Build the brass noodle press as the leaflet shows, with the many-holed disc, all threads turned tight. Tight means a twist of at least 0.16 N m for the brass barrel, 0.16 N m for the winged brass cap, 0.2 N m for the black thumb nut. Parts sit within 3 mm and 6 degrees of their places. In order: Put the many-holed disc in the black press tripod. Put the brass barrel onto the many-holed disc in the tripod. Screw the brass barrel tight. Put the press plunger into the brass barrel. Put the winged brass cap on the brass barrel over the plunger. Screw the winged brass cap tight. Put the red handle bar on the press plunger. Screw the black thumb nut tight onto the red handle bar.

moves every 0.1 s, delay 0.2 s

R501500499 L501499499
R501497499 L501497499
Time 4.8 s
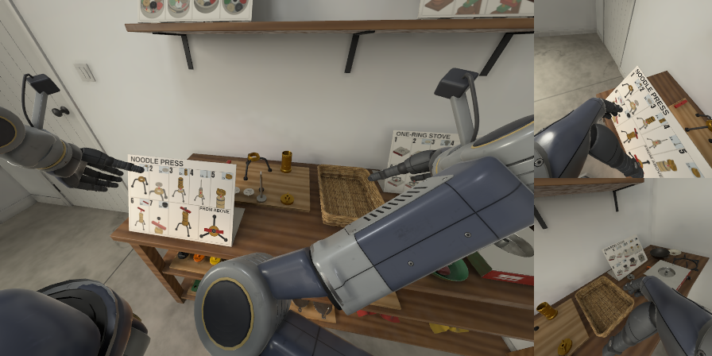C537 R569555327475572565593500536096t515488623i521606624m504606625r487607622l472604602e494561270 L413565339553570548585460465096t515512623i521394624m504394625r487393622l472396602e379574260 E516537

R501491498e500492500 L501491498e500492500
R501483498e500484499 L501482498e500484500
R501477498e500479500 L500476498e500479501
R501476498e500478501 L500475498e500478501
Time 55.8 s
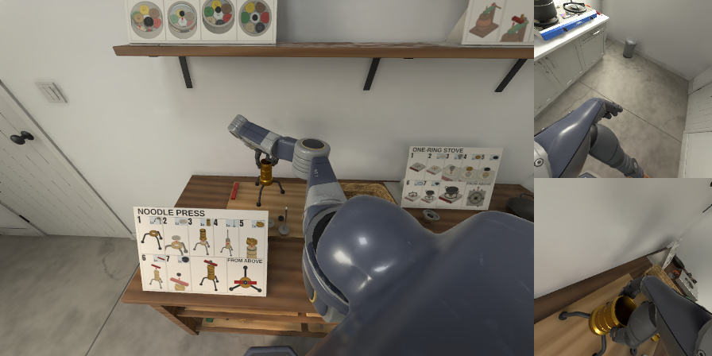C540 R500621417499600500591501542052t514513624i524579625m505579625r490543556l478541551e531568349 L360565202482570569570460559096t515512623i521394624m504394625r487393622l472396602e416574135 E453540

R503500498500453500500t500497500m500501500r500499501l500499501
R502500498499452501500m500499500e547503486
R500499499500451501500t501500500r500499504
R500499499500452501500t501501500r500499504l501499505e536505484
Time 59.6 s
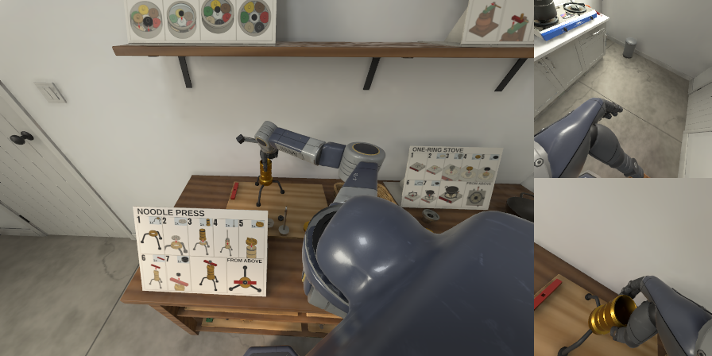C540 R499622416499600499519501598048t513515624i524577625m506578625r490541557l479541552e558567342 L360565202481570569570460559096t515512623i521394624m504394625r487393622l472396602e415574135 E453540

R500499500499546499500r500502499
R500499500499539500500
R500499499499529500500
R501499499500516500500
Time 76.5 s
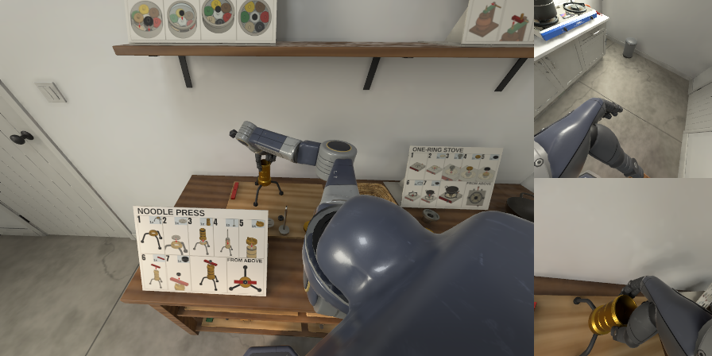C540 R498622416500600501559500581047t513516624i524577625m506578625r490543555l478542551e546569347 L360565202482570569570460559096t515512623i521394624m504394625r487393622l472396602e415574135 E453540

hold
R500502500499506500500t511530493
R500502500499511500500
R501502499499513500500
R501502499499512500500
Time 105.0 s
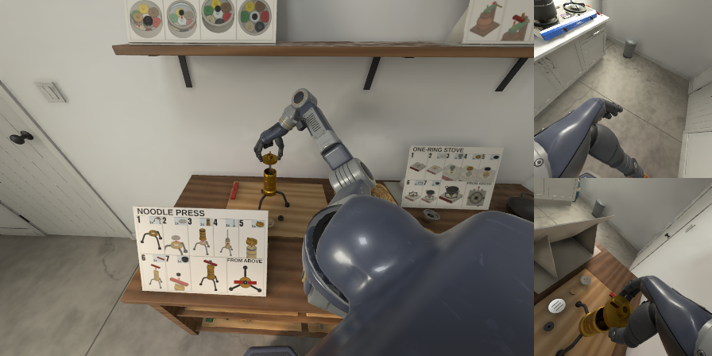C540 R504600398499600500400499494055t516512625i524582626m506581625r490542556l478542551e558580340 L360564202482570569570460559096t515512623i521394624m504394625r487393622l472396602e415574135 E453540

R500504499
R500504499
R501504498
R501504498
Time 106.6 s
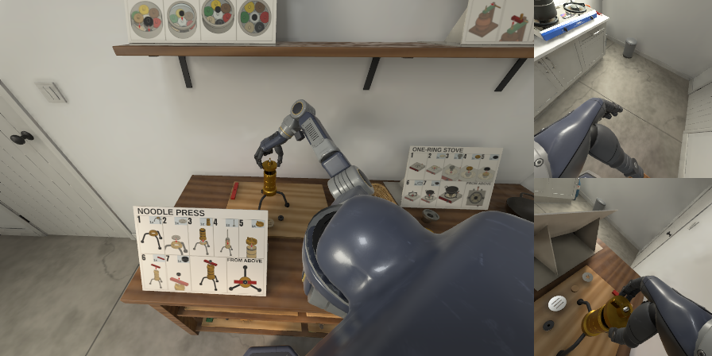C540 R503608399499600500400499494055t515512625i524582625m506581625r490542556l478542551e558585339 L360565202482570569570460559096t515512623i521394624m504394625r487393622l472396602e415574135 E453540

hold
hold
hold
hold
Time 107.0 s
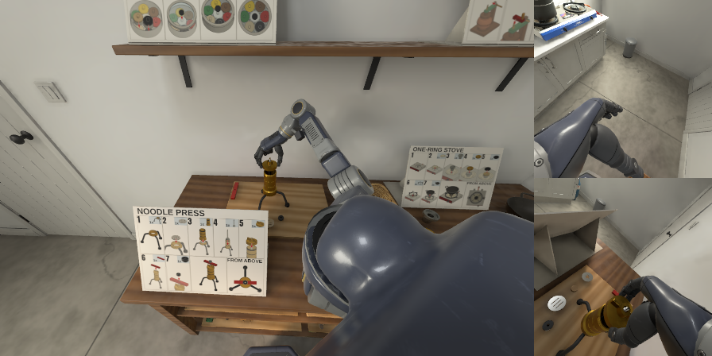C540 R504608399499600500400499494055t516512625i524582625m506581625r490542556l478542551e558585339 L360565202482570569570460559096t515512623i521394624m504394625r487393622l472396602e415574135 E453540

Rt502531493i497484498r500501500
R501499499
R501499498
R501500498
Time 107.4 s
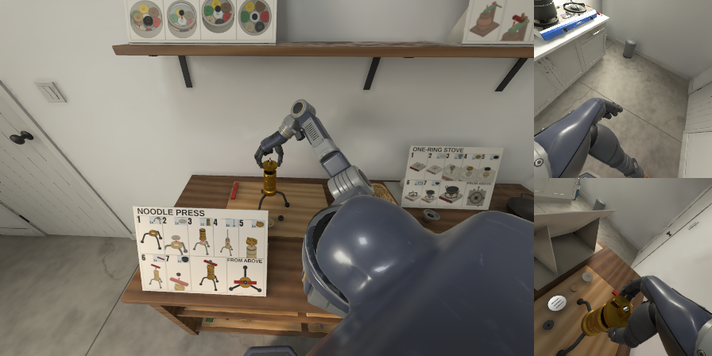C540 R504608399499600500400499494055t516512625i523582625m506581625r490542556l478542551e558585339 L360564202482570569570460559096t515512623i521394624m504394625r487393622l472396602e415574135 E453540

R501502499
R501504499
R501506499
R502508499
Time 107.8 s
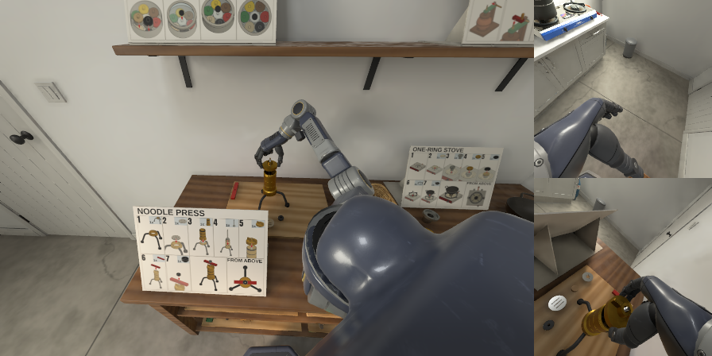C540 R504609398499600500400499494055t516512624i523582625m506581625r490543556l478542551e558585339 L360565202482570569570460559096t515512623i521394624m504394625r487393622l472396602e415574135 E453540

R502509500499500499500
R501499500499500500500
hold
hold
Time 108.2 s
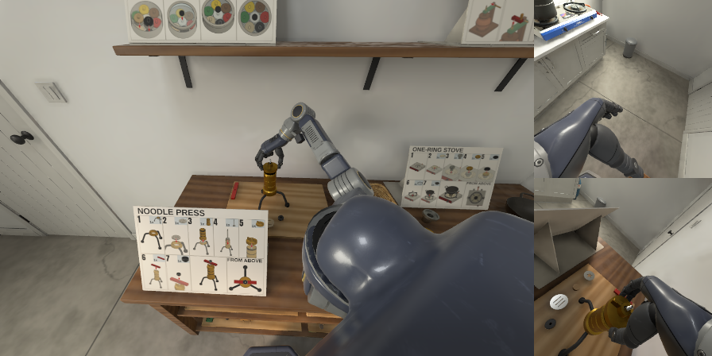C540 R504611398500600500400500494055t515512624i523582625m506581625r490543556l478542551e558586339 L360565202482570569570460559096t515512623i521394624m504394625r487393622l472396602e415574135 E453540

hold
hold
hold
R500497500500500499500
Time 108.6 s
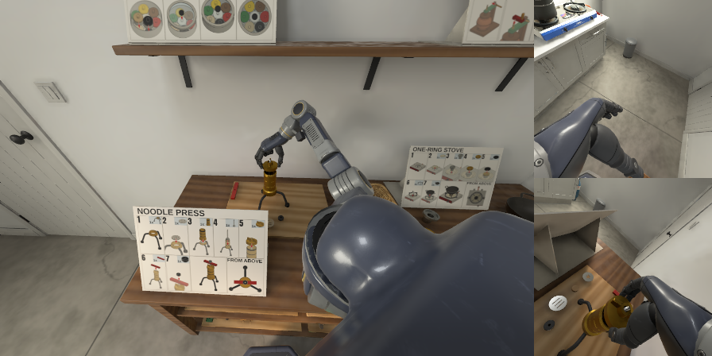C540 R504609398499600500400499494055t515512624i523582625m506581625r490543556l478542551e558586339 L360564202482570569570460559096t515512623i521394624m504394625r487393622l472396602e415574135 E453540

R500496500
hold
hold
hold
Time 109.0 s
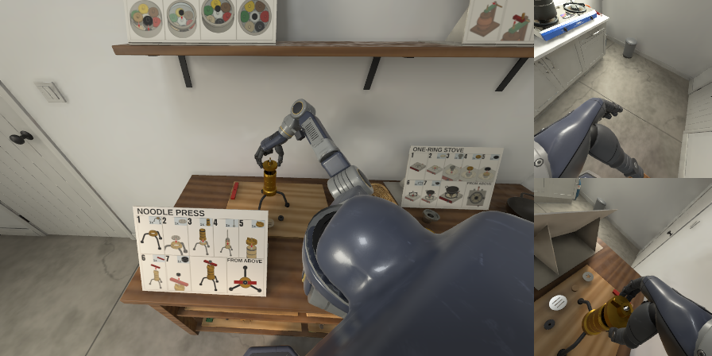C540 R504608398500600500400500494055t515512624i523582625m506581625r490543556l478542551e558585339 L360564202482570569570460559096t515512623i521394624m504394625r487393622l472396602e415574135 E453540

R501498499t501530494m501486497
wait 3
R500499499
R500500499
R500502499500502500500
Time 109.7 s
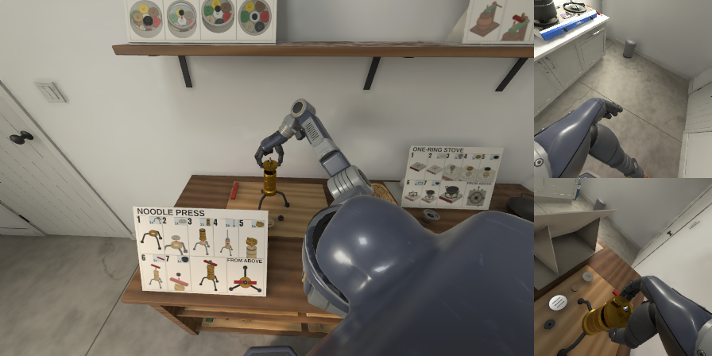C540 R504608399500600500400500494055t515512624i523582625m506581625r490543556l478542551e558585339 L360564202482570569570460559096t515512623i521394624m504394625r487393622l472396602e415574135 E453540

R501502499500505500500
R501501498500507501500
R501500498500508501500
R501500499500508500500
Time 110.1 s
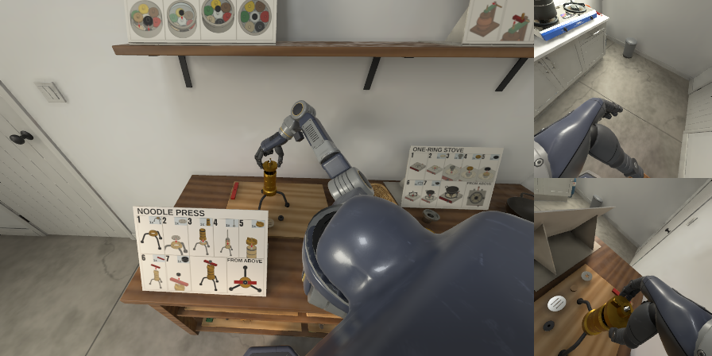C540 R504609399500600500400500498055t515512624i523582625m506581625r490543556l478542551e558586338 L360564202482570569570460559096t515512623i521394624m504394625r487393622l472396602e415574135 E453540

R501501499500507500500
R500502499500506500500
R501503499
R501504499
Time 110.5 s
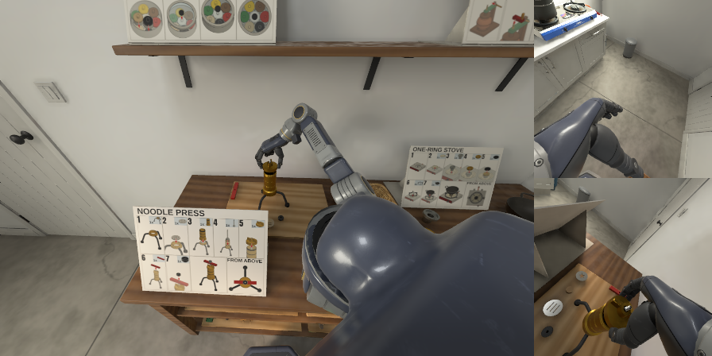C540 R504610398499600500400499510055t515512624i523582625m506581625r490543556l478542551e560589336 L360564202482570569570460559096t515512623i521394624m504394625r487393622l472396602e415574135 E453540

R500504499
R500504499
R500504499
R501504499
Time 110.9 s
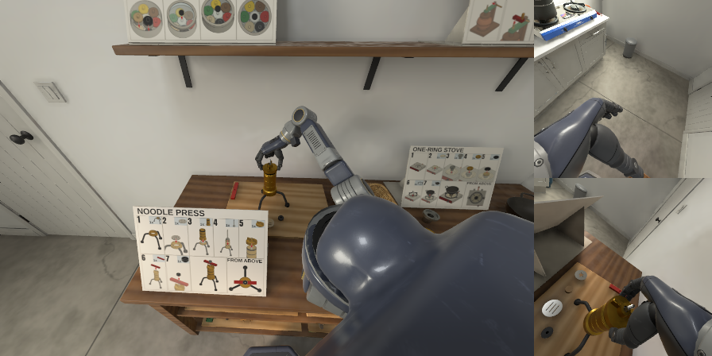C540 R504612398499600500401499511055t515512624i523582625m506581625r490543556l478542551e561590336 L360564202482570569570460559096t515512623i521394624m504394625r487393622l472396602e415574135 E453540

R501504499
R501504499
R501504499
hold
